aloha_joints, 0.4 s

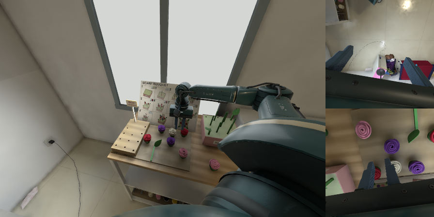R joints 68 73 -78 101 -89 86 -108, 399 -374 145, -12 11 -99, 71 71 -1, 23. L joints 121 87 -89 133 115 -112 79, 268 337 359, 0 -1 -100, -48 88 -1, 110. Torso joints 414. Base. Head -36 37. Camera 100 -51 596, 65 -46 -60, -58 -81 0
[2.118, 1.527, -1.555, 2.318, 2.000, -1.952, 1.373, 1.00, 1.191, 1.276, -1.363, 1.771, -1.557, 1.493, -1.880, 0.21, 0.414, 0.000, 0.000, 0.000, -0.621, 0.647]

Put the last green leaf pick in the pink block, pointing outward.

[2.118, 1.527, -1.555, 2.318, 1.999, -1.952, 1.372, 1.00, 1.191, 0.976, -1.418, 1.555, -1.474, 1.479, -1.824, 0.21, 0.414, 0.000, 0.000, 0.000, -0.620, 0.647]
